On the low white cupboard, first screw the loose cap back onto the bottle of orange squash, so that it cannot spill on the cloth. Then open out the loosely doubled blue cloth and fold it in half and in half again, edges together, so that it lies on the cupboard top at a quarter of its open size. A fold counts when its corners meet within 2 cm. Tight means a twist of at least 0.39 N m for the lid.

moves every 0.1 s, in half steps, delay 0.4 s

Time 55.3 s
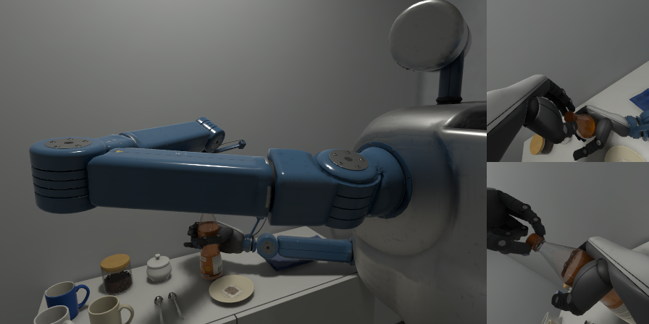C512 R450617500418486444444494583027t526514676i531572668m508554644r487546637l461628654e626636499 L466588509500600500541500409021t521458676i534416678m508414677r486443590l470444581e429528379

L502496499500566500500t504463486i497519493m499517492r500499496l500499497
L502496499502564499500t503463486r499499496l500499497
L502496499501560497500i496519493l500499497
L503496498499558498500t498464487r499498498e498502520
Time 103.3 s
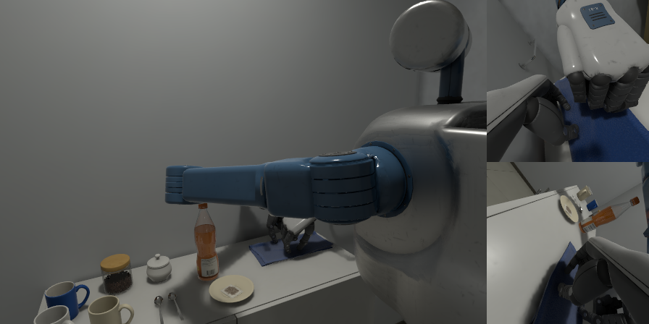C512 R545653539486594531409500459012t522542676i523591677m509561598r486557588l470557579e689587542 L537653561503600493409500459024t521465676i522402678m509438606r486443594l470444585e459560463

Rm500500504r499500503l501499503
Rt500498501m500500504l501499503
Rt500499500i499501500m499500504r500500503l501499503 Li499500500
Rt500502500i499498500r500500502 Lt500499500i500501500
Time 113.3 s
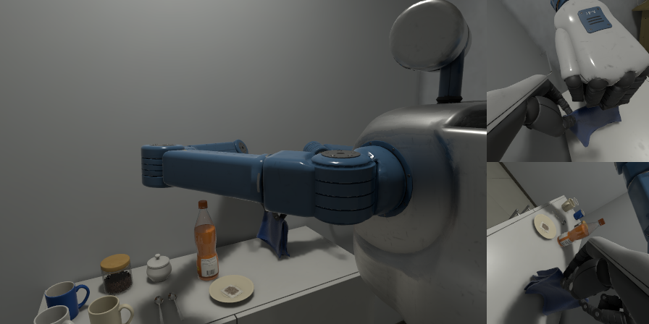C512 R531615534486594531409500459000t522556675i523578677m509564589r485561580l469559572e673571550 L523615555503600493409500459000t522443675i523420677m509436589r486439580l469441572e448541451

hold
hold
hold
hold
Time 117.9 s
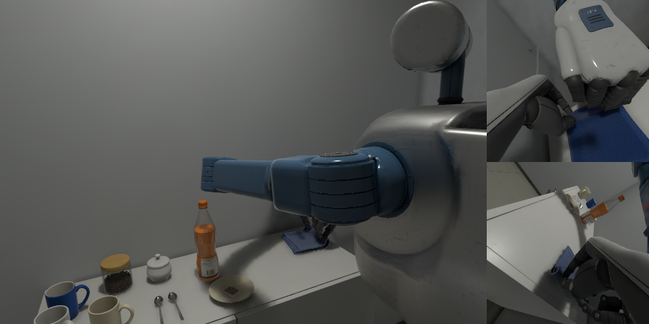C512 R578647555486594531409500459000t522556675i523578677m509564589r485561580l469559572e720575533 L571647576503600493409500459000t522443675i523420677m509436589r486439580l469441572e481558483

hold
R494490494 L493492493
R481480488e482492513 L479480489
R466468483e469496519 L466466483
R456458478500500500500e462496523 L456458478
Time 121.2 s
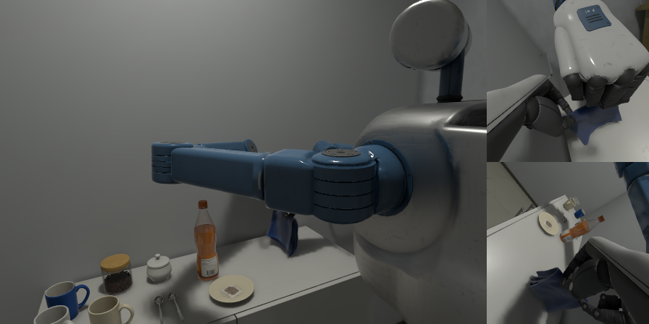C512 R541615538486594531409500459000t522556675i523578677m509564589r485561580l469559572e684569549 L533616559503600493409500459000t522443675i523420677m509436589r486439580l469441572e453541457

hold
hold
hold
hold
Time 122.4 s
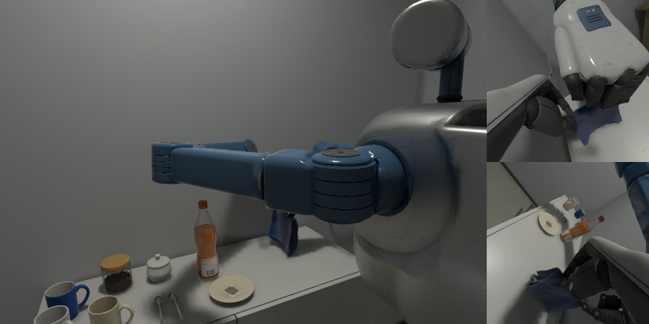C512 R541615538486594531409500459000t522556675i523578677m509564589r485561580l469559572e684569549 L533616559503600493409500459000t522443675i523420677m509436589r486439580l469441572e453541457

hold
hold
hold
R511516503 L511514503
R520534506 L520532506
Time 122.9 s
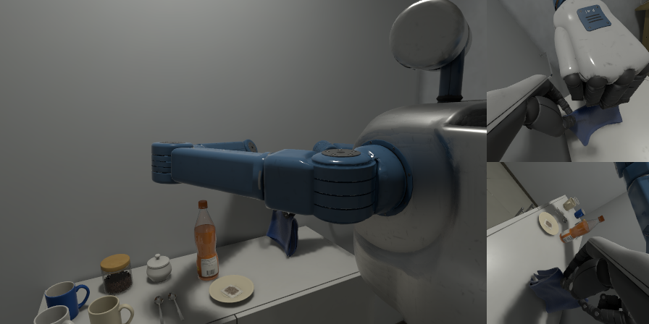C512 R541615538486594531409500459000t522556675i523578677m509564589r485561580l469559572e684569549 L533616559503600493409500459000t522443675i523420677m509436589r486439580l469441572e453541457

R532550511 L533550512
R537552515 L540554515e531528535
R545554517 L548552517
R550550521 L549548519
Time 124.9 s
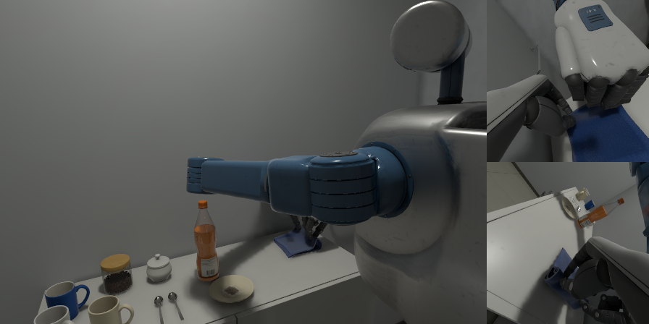C512 R567644550486594531409500459000t522556675i523578677m509564589r485561580l469559572e711577538 L559644571503600493409500459000t522443675i523420677m509436589r486439580l469441572e472556476

hold
hold
R506504499 L511502503
R513508502 L523508507
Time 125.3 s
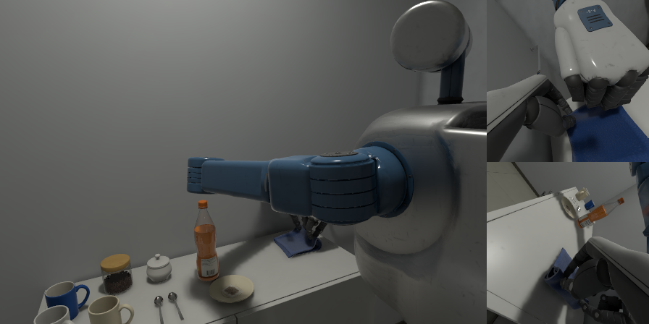C512 R566644550486594531409500459000t522556675i523578677m509564589r485561580l469559572e710577538 L559644571503600493409500459000t522443675i523420677m509436589r486439580l469441572e472556476

R516512504 L529512508
R515510505 L526510508e529508520
R508506502 L516504504
hold
hold
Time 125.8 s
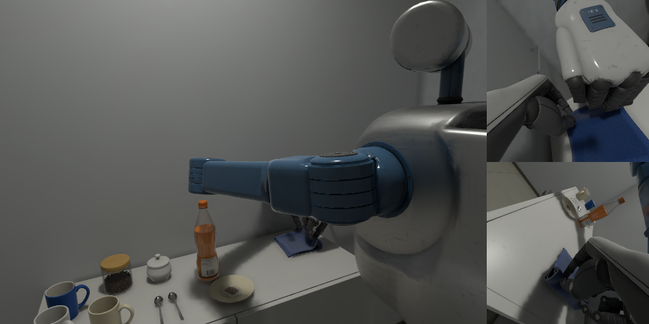C512 R568645550486594531409500459000t522556675i523578677m509564589r485561580l469559572e712577537 L562646573503600493409500459000t522443675i523420677m509436589r486439580l469441572e475558478

hold
hold
hold
R511498503 L511500503
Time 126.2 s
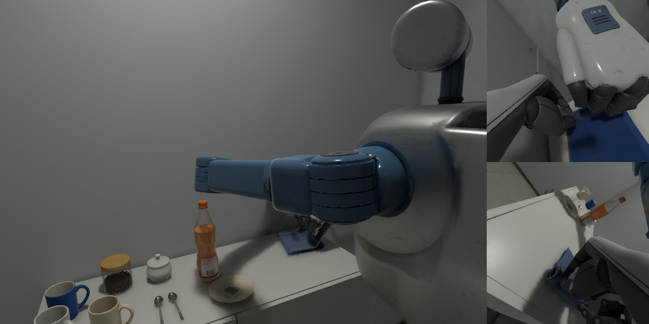C512 R570646551486594531409500459000t522556675i523578677m509564589r485561580l469559572e713577536 L565647574502600493409499459000t522443675i523420677m509436589r486439580l469441572e477557479

R520498506501502497500 L519500505
R516498504 L516500504
R506498499500500500500
hold
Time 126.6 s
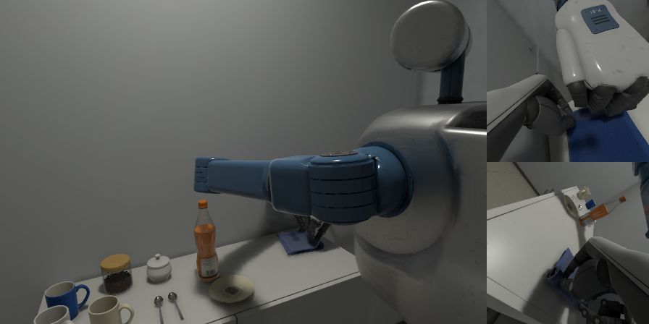C512 R570646552486594531409500459000t522556675i523578677m509564589r485561580l469559572e714577536 L565647574503600493409500459000t522443675i523420677m509436589r486439580l469441572e477557480

hold
hold
hold
R508500502 L507500500
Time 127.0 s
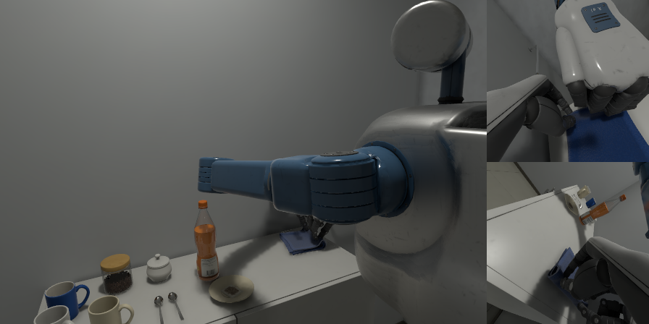C512 R573646553487594531408500460000t522556675i523578677m509564589r485561580l469559572e715576535 L567647575502600493409499459000t522443675i523420677m509436589r486439580l469441572e479558481

R515502505 L513500502
R514502503 L510500501
hold
hold
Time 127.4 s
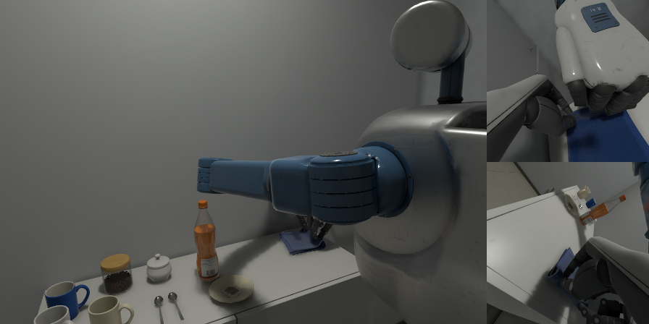C512 R573647553487594531409500460000t522556675i523578677m509564589r485561580l469559572e716576535 L567647575503600493409500459000t522443675i523420677m509436589r486439580l469441572e479558481

hold
hold
hold
hold
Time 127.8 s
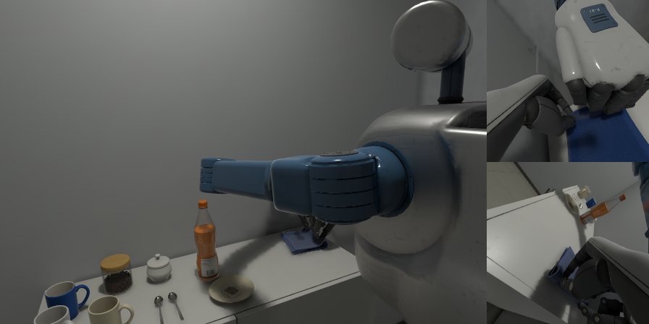C512 R575647554486594531409500460000t522556675i523578677m509564589r485561580l469559572e717576535 L569648576502600493409499459000t522443675i523420677m509436589r486439580l469441572e480558482

hold
L498496497
hold
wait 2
R507498500 L506498499
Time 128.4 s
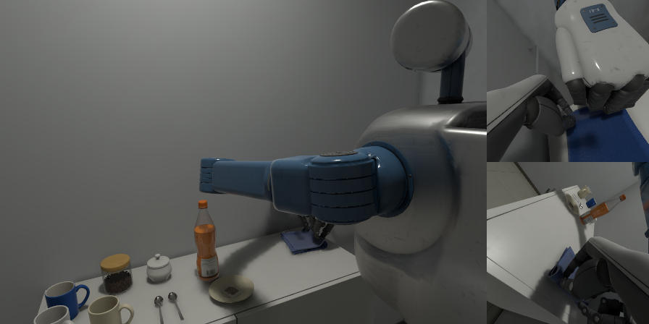C512 R575647554487594531409500460000t522556675i523578677m509564589r485561580l469559572e717576535 L569648576503600493409500459000t522443675i523420677m509436589r486439580l469441572e480558482

R514498503 L511498503
R518496506 L514498503
R516496504 L514498503
hold
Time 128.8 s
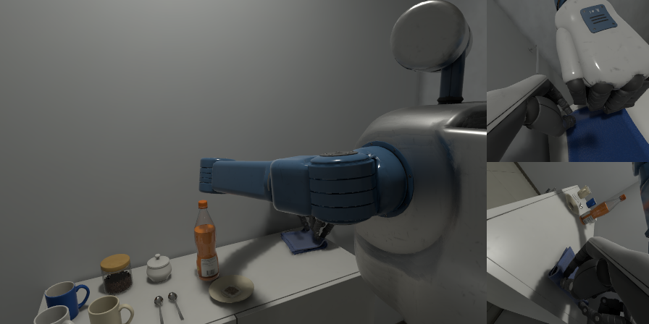C512 R575647554487594531409500460000t522556675i523578677m509564589r485561580l469559572e718576534 L569648576503600493409500459000t522443675i523420677m509436589r486439580l469441572e480558482

hold
R499498498
R499498498
hold
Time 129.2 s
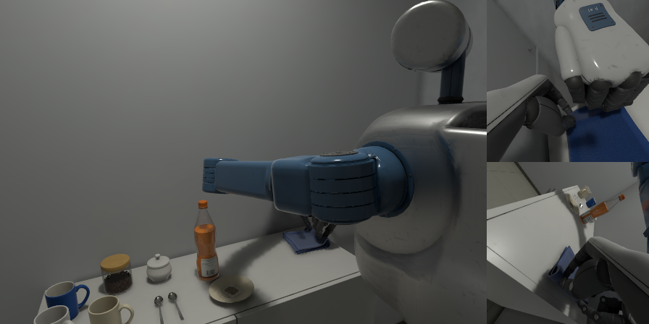C512 R579647555486594531409500460000t522556675i523578677m509564589r485561580l469559572e720575533 L572648577502600493409499459000t522443675i523420677m509436589r486439580l469441572e482559483

R501498497499498503500 L501496497501500502500
R506498499493498516500 L504496500497500511500
R511500503487500529500 L508498502493500519500
R516500504485500537500 L515498502490500522500e562466540
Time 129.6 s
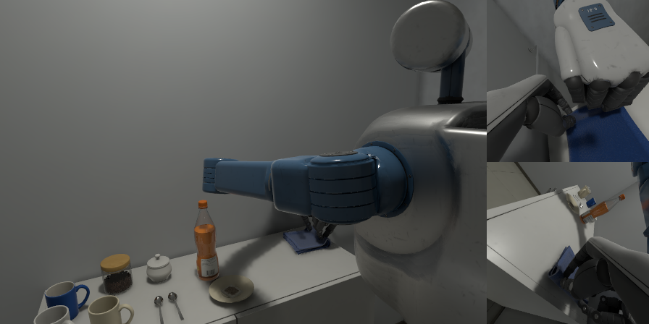C512 R579647555487594531409500460000t522556675i523578677m509564589r485561580l469559572e720575533 L572648577503600493409500459000t522443675i523420677m509436589r486439580l469441572e482559483

R516502507483500538500 L513498502491500524500
R513502506485500537500t504534485 L510498501491500524500
R510502505488502533500e522540463 L507498500492500521500
R505500504492502521500e511528477
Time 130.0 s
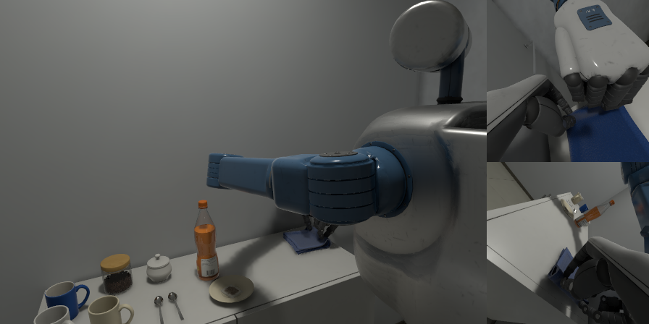C512 R580647555471593524410483459000t522556675i523578677m509564589r485561580l469559572e728576528 L573648577493599489409489459000t522444675i523420677m509436589r486439580l469441572e489554488

hold
Ri507465483 L498498497
hold
hold
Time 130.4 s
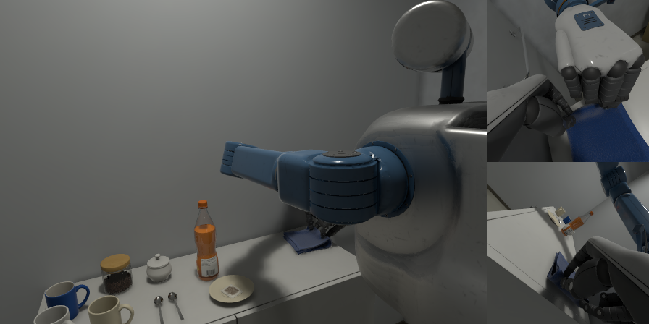C512 R582648557452586516416461462000t522557675i523579677m509564589r485561580l469559572e734581521 L574648578479596483412474460000t522444676i523421677m509436589r486439580l469441572e498548493

Rt504534485
R502498496 L503498498
R507498500 L507498500498500501500
R508498502 L510500501
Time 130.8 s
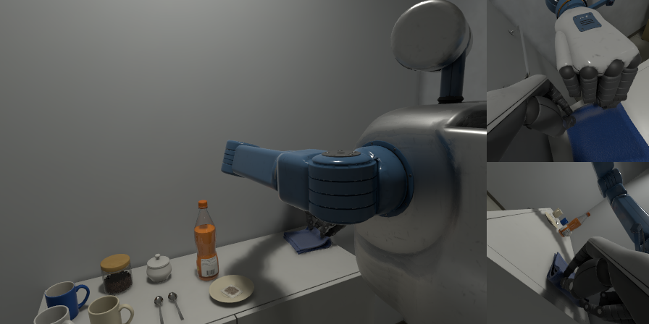C512 R581648557452586516417460462000t522557675i523578677m509564589r485561580l469559572e734582520 L573648578479596484412474460000t522444676i523421677m509436589r486439580l469441572e498548493

R505498501
hold
hold
hold
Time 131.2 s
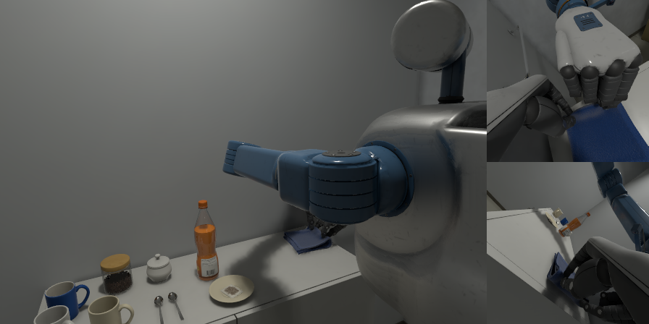C512 R583648557451586516417460462000t522557675i523578677m509564589r485561580l469559572e734582520 L575649578479596483412474460000t522444676i523421677m509436589r486439580l469441572e500549494

hold
hold
Rt503526489i505473488m500499503r500500502l501499502 Lt503472488i505525489m500500503r500500502l501501502
Rt501504497i501494496m500496506r500500505l501497504 Lt501495497i501505497m500505506r500502506l500501504
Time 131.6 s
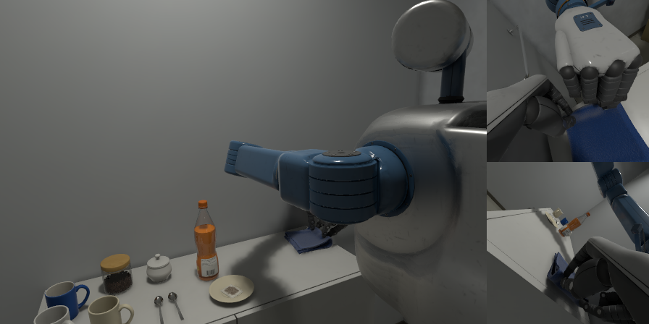C512 R583648557452586516417460462000t522557675i523578677m509564589r485561580l469559572e734582520 L575649579479596483412474460000t522444676i523421677m509436589r486439580l469441572e500549494

Rt500485501i498513500m500499513r500499508l502496508 Lt498514501i497488501m500502513r500503511l500501507
Rt499481502i497517501m500500508r500497510l501498508 Lt497518501i495484501m500498511r500502506l501503509
Rt499480502i497518502m500500504l500499506 Lt498519501i496484501m500499508r500500503l501502507
Rt500492501i499507501m500500503r500498505l500500504 Lt500508500i499494500m499500503r500500503l501502504
Rt500499500i500501500 Lt500501500m499501502l501500502
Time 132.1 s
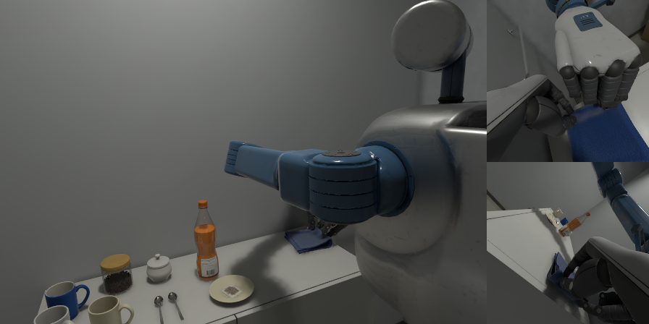C512 R583648557452586516417460462000t522554675i523581676m509561596r486560585l470556577e735582520 L575649579479596483412474460000t522447675i524418676m509440596r486442586l469442577e500549494

Ri500498500m499500503 L501496497i500501500r500500503
R501490497m499500503 L498480497m500500501r500500502
R502480496 L495458496
R503468493 L481432488502500496500e477466493
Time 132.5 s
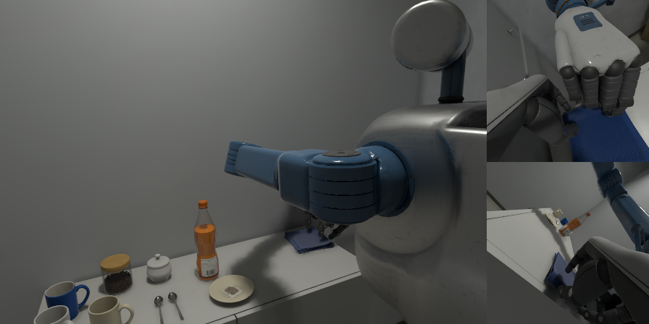C512 R583648557451586516417460462022t521536677i521597678m509561602r486557593l469555584e734582520 L575649579479596483412474460022t521464676i522404678m509438604r486442591l470445584e500549494

R505460492 L466418474502500492500
R511452487 L445410463504500488500i500501500
R518450480501500497500 L433414452507500484500
R526450473503500493500 L429416445507498481500e397478434
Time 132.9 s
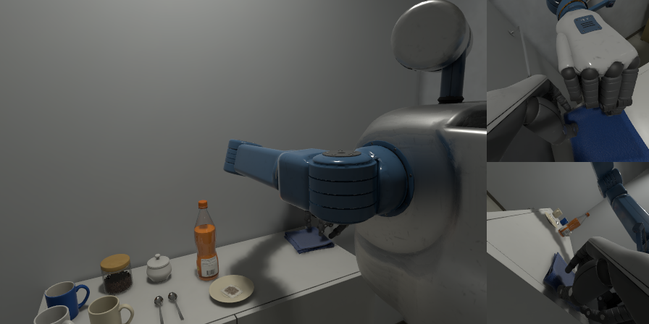C512 R583646557451586516417460462020t521538677i521596678m509561605r486557594l469555585e735580520 L575643579479596483412474460020t521463676i522404678m509438605r486442593l470444585e497545492

R533454466504500491500i500499500e530458488 L432424434506496482500e399480423
R539460460502500492500i501499500e531456486 L445440417504486488500e404472423
R539458460502500492500 L462458399503476493500e415458418
R538462458502500492500 L474472385502470496500e426448417
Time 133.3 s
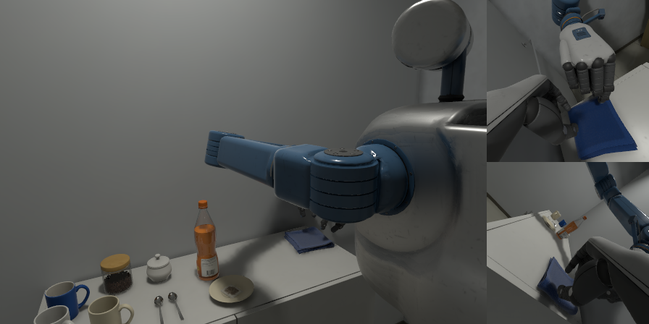C512 R587635554453587517416462462020t521538677i521596678m509561605r486557594l469555585e740573518 L563624570489599489410485459020t521463676i522404678m509438605r486442593l470444585e477537481

R537460457504500491500 L479474384503470498500e434444414
R537462457504500491500 L476476384503470498500e443446415
R535460458502500492500 L476476384503470498500e451450415
R532462460501500490500 L476478384503470498500e454460413
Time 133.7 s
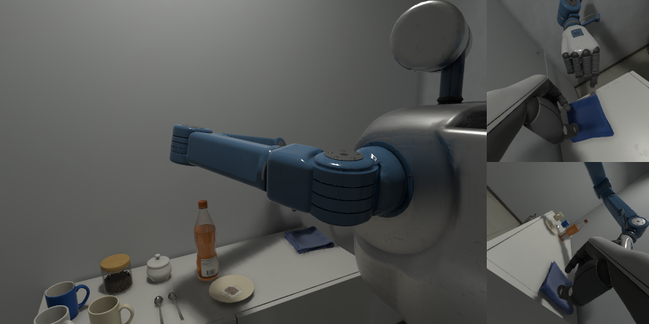C512 R595627547458589519413468462020t521538677i522596678m509561605r486557594l469555585e748563513 L555615551496600493416493446020t521463676i522404678m509438605r486442593l470444585e458527462

R530464461502498492500 L477478385503470498500
R526470466502498492500 L479480389502472499500
R523474469 L480480395503474501500
R518480475501500495500i499500500 L483484414501478502500
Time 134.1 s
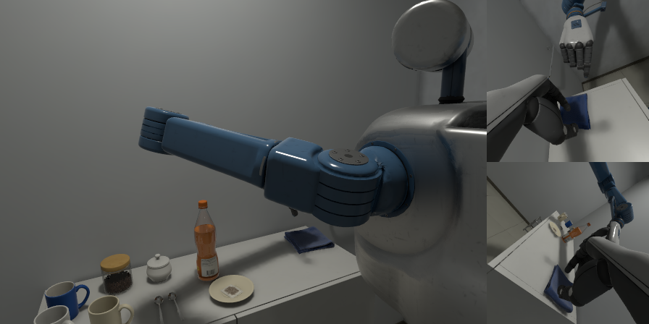C512 R603620539463590522412473462020t521538677i522595678m509561605r486557594l469555585e755555507 L551611531499600496428497430020t521463676i522404678m509438605r486443593l470444585e446516443

R513484483 L488490437500484500500e483500457
R505490490 L493496465498492501500e492498479
R502496496499500498500 Le502494499
L499500498
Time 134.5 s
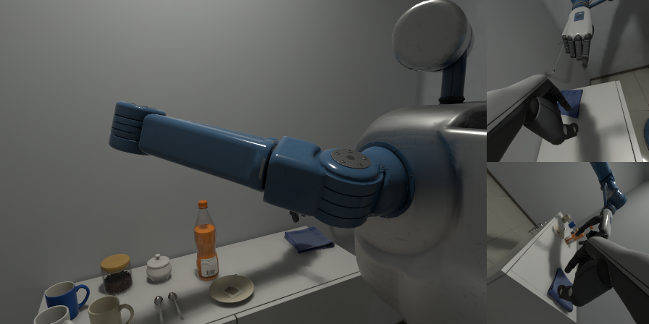C512 R609615533467591523411477461020t521538677i522595678m509561605r486557594l469555585e759551502 L547606510500600501444501417020t521463676i522404678m509438605r486443593l470444585e438516425

hold
hold
hold
Ri500499500
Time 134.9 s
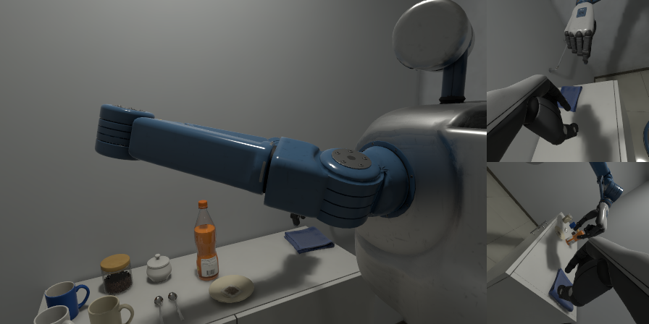C512 R610613531468592524410479461020t521538677i522596678m509561605r486557594l469555585e759550501 L546605503500600501448501414020t521463676i522404678m509438605r486443593l470444585e437515422

R499498498
hold
R499498498
hold
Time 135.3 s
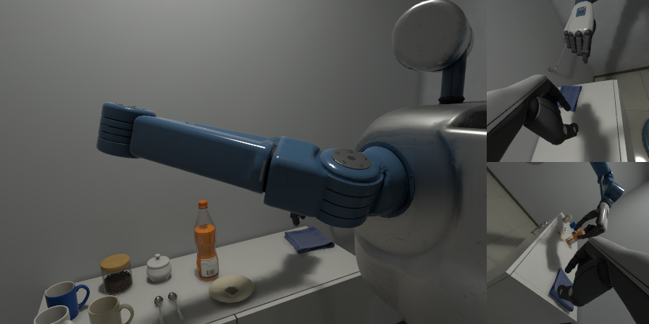C512 R610613531468592523410479461020t521538677i522596678m509561605r486557594l469555585e759550501 L546605504500600500448500415020t521463676i522404678m509438605r486443593l470444585e437515422

hold
hold
hold
hold
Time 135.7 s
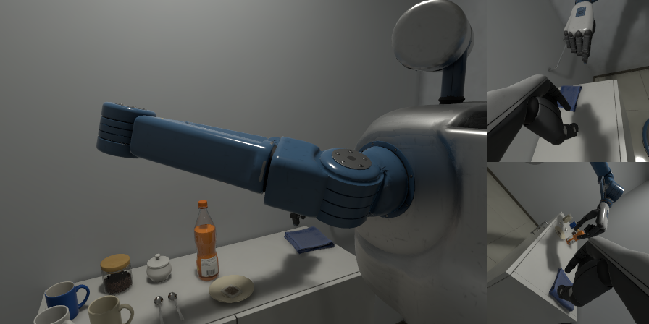C512 R610613532468592523410479461020t521538677i522595678m509561605r486557594l469555585e759550501 L546605504500600500448500415020t521463676i522404678m509438605r486443593l470444585e437515422

hold
hold
hold
hold
